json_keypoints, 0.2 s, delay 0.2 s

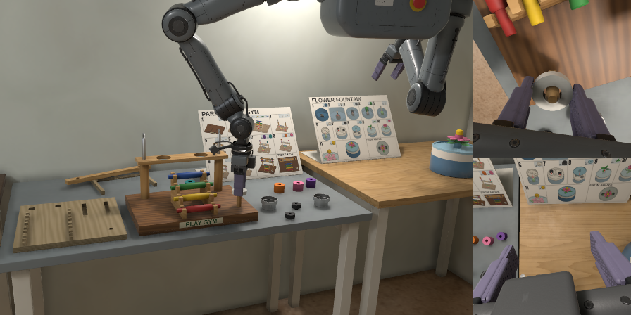R 408 -257 435, 47 17 -87, 34 -94 0, 94. L 133 356 94, 0 1 -100, 94 -34 0, 47. Base. Camera -1279 653 615, 94 -19 -28, -19 -98 3
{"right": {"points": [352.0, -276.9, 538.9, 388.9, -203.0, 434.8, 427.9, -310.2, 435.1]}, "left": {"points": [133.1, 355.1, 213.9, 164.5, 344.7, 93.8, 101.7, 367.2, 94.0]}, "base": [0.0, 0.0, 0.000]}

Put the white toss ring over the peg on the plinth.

{"right": {"points": [352.0, -276.9, 538.8, 389.0, -203.1, 434.8, 428.0, -310.2, 435.0]}, "left": {"points": [132.6, 355.4, 166.5, 159.6, 346.4, 46.6, 106.2, 365.6, 46.5]}, "base": [0.0, 0.1, 0.000]}
